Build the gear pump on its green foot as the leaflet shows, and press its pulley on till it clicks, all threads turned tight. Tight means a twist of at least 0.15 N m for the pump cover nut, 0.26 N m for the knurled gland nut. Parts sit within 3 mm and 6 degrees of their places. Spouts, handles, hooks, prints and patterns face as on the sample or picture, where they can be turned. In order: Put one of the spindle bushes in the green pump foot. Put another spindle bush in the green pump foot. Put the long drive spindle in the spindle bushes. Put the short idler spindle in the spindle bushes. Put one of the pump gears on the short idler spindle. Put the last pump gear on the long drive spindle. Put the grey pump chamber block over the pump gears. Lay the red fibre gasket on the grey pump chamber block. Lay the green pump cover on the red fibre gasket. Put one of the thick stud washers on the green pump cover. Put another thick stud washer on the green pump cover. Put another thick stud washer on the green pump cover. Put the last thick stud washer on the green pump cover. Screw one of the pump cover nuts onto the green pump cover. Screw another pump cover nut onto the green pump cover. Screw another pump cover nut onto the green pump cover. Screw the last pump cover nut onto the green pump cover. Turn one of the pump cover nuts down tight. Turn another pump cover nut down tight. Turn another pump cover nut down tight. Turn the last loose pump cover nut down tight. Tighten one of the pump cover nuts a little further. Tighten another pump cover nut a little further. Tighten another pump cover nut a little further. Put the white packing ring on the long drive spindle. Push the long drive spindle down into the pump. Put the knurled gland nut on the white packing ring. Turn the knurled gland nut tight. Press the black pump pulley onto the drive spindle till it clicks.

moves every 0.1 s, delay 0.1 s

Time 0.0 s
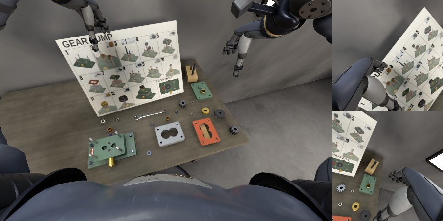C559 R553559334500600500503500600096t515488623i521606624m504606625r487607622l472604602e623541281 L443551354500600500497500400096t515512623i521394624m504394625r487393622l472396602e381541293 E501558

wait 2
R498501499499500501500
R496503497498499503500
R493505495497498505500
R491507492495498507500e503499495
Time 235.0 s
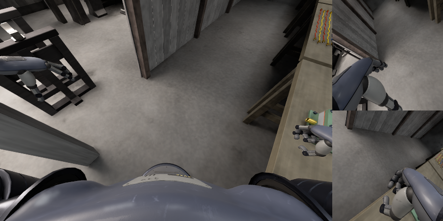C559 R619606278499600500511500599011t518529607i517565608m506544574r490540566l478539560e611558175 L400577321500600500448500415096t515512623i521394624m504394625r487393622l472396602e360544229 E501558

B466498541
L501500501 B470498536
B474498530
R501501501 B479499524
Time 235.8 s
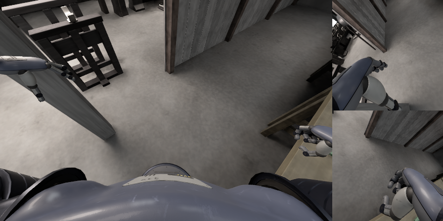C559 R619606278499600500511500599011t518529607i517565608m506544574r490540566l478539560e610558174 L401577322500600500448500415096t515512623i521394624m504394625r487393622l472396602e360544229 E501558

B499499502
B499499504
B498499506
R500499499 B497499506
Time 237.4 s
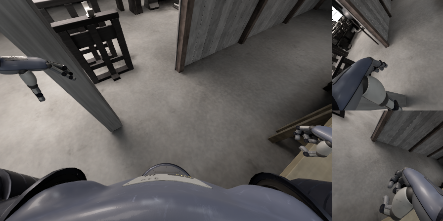C559 R620606277499600500511500599011t518529607i517565608m506544574r490540566l478539560e610558174 L401577322500600500448500415096t515512623i521394624m504394625r487393622l472396602e360544228 E501558

B490499512
B489499512
B489499511
B490499511
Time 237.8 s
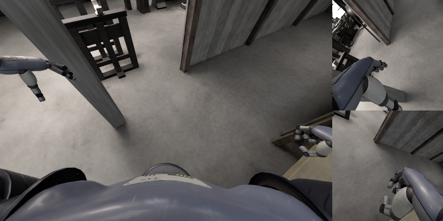C559 R620606277499600500511500599011t518529607i517565608m506544574r490540566l478539560e610558174 L401577322500600500448500415096t515512623i521394624m504394625r487393622l472396602e360544228 E501558

B490499511
B490499511
B490499510
B491499510
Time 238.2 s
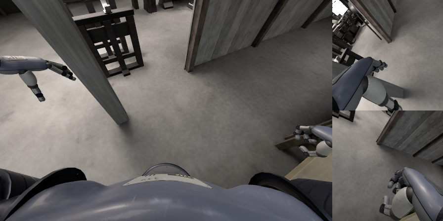C559 R620606277499600500511500599011t518529607i517565608m506544574r490540566l478539560e610558174 L401577322500600500448500415096t515512623i521394624m504394625r487393622l472396602e360544228 E501558

B491499510
B492499510
B493499509
B493499508
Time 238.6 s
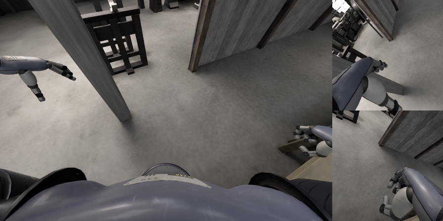C559 R620606278499600500511500599011t518529607i517565608m506544574r490540566l478539560e610558174 L401577322500600500448500415096t515512623i521394624m504394625r487393622l472396602e360544229 E501558

B494499508
B495499507
B496499507
B496499506
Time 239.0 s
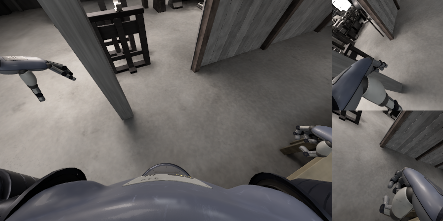C559 R620606278499600500511500599011t518529607i517565608m506544574r490540566l478539560e610558174 L401577322500600500448500415096t515512623i521394624m504394625r487393622l472396602e360544229 E501558

B497499505
B498499504
hold
hold
